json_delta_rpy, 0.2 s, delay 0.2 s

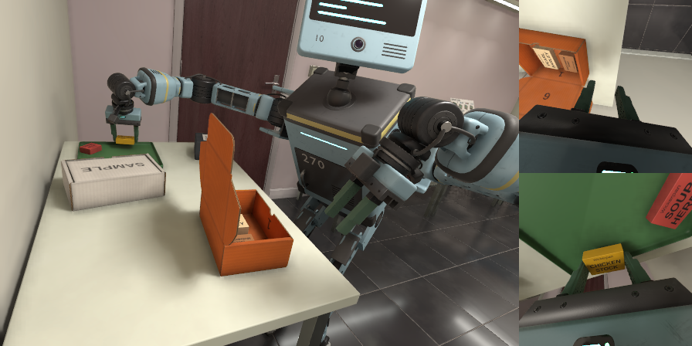R 516 -625 864, -17 -26 -95, 84 -54 -1, 62. L 554 269 1006, 35 -30 -89, 55 83 -7, 38. Base. Camera 1001 445 1253, -71 -59 -38, -68 72 16

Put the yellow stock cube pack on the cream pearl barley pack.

{"right": {"position": {"x": -5.9, "y": 36.6, "z": 7.0}, "rotation": {"roll": 0.0, "pitch": -0.1, "yaw": 6.6}, "grip": 0.54}}
